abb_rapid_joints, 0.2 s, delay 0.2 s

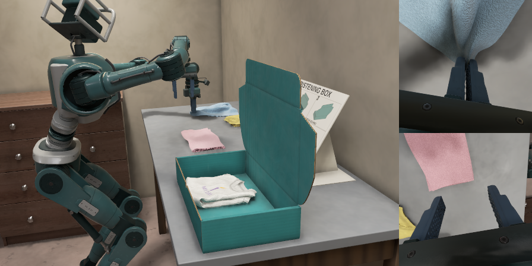R joints 103 21 -84 96 -76 99 -14, 426 -39 181, 0 0 -100, -100 0 0, 60. L joints 85 46 -87 86 86 -89 45, 524 260 36, 1 1 -100, 9 -100 -1, 4. Torso joints 272. Base. Camera 152 -1611 497, 20 94 -29, 97 -22 -4
T_ROB_R: MoveAbsJ [103.3,21.0,-84.2,95.7,-76.3,99.2,-13.6], vmax, fine, tool0;
T_ROB_R: g_MoveTo 59.9;
T_ROB_L: MoveAbsJ [85.4,45.6,-87.3,85.8,86.2,-89.3,45.2], vmax, fine, tool0;
T_ROB_L: g_MoveTo 4.3;
Set_torso [272.1];
Set_base [0.0,0.0,0.0];

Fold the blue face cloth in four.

T_ROB_L: MoveAbsJ [84.6,52.6,-86.7,97.3,86.3,-89.5,36.0], vmax, fine, tool0;
T_ROB_L: g_MoveTo 0.0;
Set_base [0.0,-0.1,0.0];
